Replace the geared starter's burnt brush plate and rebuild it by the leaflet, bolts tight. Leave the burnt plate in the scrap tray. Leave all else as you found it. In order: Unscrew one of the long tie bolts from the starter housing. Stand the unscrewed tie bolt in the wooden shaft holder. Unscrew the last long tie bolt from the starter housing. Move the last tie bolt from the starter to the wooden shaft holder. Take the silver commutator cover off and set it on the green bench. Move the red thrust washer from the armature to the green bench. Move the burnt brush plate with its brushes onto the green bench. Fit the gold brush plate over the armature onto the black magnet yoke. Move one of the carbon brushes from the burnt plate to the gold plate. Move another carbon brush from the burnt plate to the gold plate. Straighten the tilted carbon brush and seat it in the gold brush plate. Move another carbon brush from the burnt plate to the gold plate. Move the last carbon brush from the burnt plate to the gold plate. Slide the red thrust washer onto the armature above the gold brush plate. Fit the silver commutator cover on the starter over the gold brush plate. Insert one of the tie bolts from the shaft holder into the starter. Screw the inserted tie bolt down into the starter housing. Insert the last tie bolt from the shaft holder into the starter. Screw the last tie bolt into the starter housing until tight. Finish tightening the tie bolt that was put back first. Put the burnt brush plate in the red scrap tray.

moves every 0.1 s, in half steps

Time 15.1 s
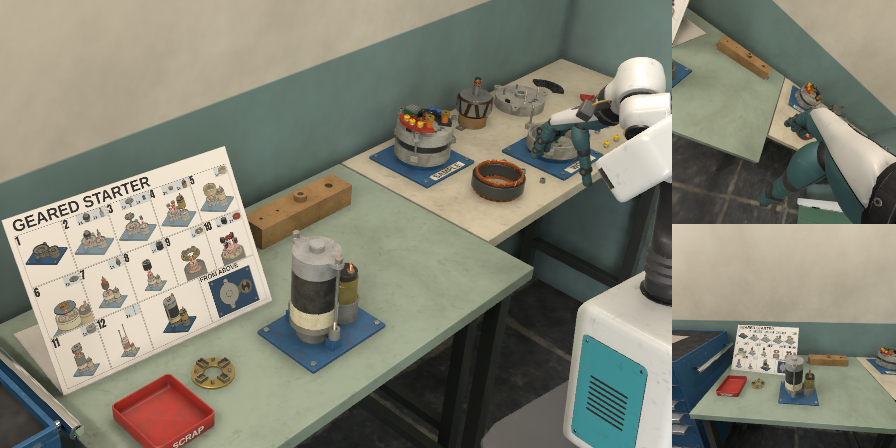C534 R607704607500600500439500580096t515488623i521606624m504606625r487607622l472604602e690641544

R498496497
R498492497
R501482497e504492499
R501470497e503478498
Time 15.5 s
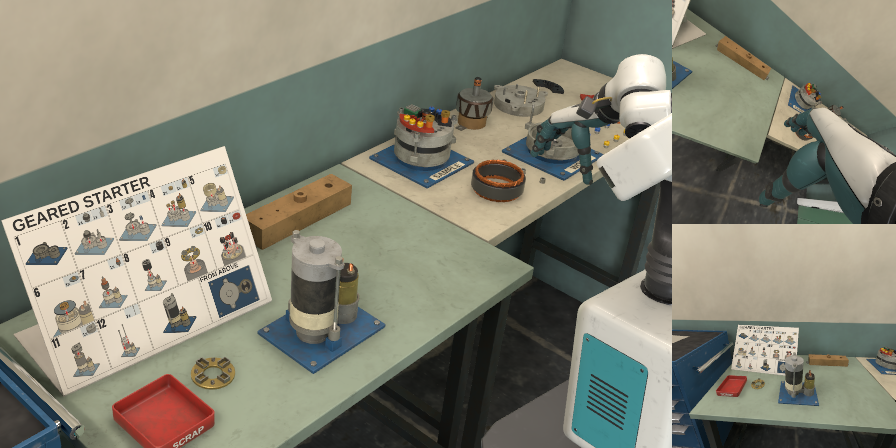C534 R607702607500600500439500580096t515488623i521606624m504606625r487607622l472604602e689639543

R499458496e502460496
R499452496e495446493
R498440497e492434488
R499444498502500499500e492438491
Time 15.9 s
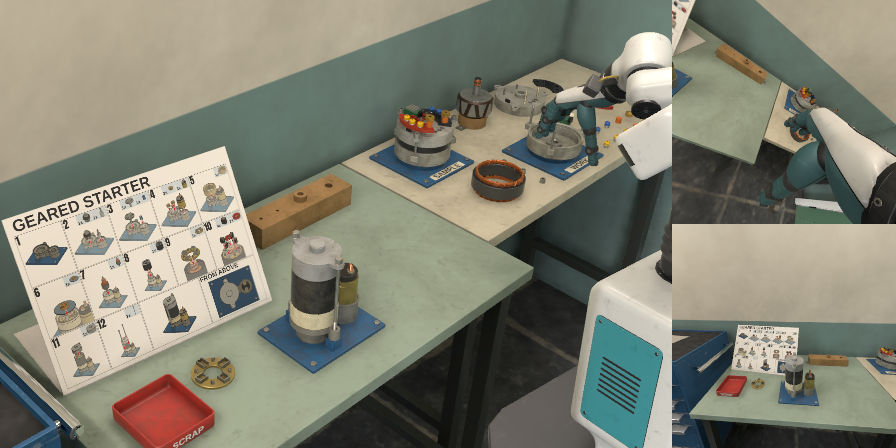C534 R607692607500600500439500580096t515488623i521606624m504606625r487607622l472604602e688627541

R499450498e497446495
R499452498500500500500e496448498
R497450499e495446496
R496454498e497452499
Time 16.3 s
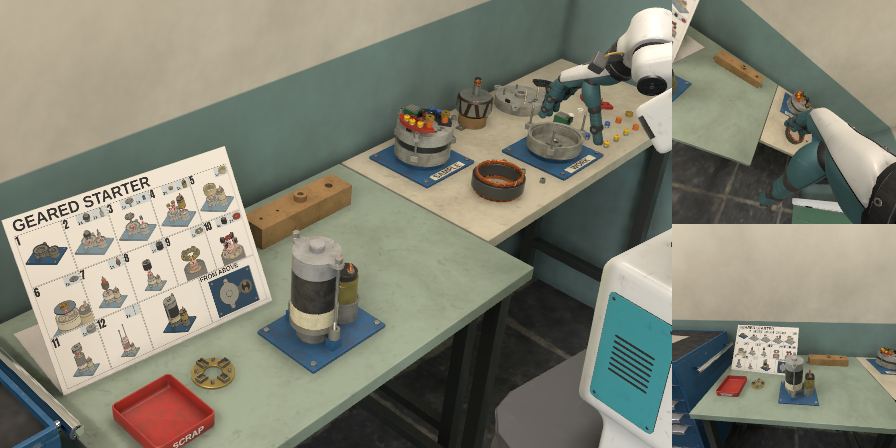C534 R607682607500600500439500580096t515488623i521606624m504606625r487607622l472604602e685614539

R498456497e497454499
R499454498e499454498
R499454498e498456501
R497454499e498454501
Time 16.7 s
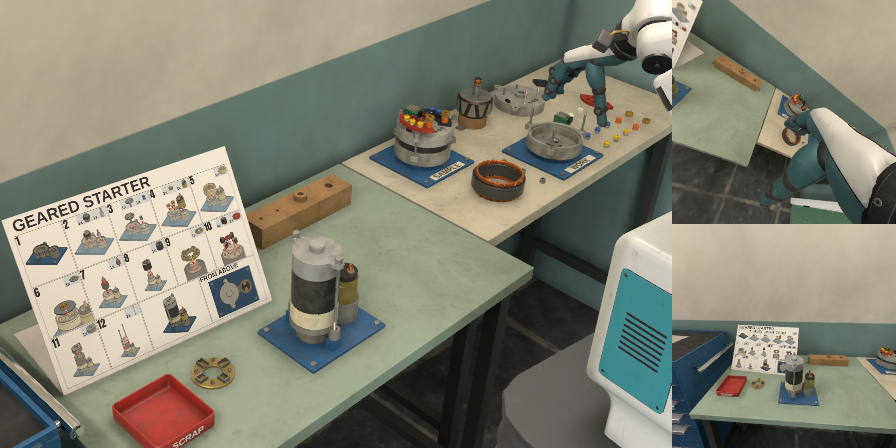C534 R607674607500600500439500580096t515488623i521606624m504606625r487607622l472604602e684603539

R497454499e498454501
R497454499e498454501
R498456497e501458502
R498456497e501458502
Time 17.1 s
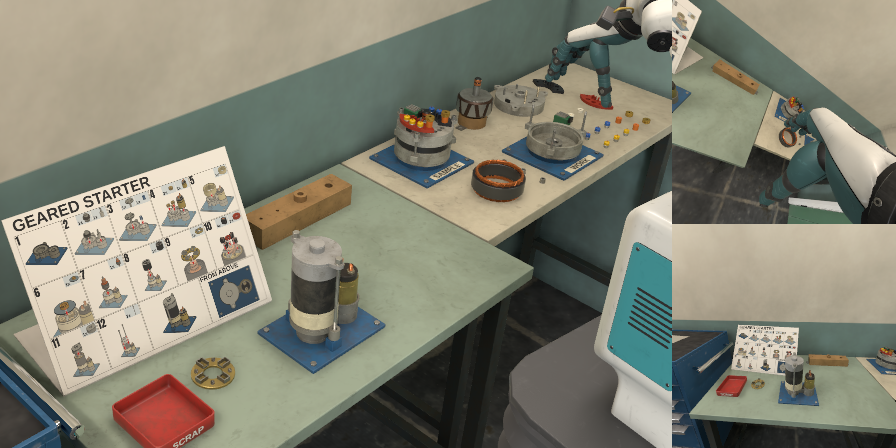C534 R607665607500600500439500580096t515488623i521606624m504606625r487607622l472604602e682593538

R499458498e502460503
R497458499e501460504
R497458499e502462503
R498464497e505468507
